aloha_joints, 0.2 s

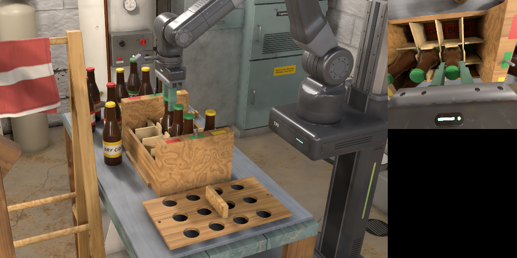R joints 2 38 86 0 56 -1, 556 -78 191, 0 0 -100, 0 -100 0, 29. Torso joints 528. Base. Camera 1050 1099 741, -39 -81 -44, -90 43 3
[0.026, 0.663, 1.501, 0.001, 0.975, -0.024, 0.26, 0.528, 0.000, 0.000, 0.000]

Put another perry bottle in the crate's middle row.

[0.026, 0.665, 1.500, 0.001, 0.975, -0.023, 0.43, 0.528, 0.000, 0.000, 0.000]
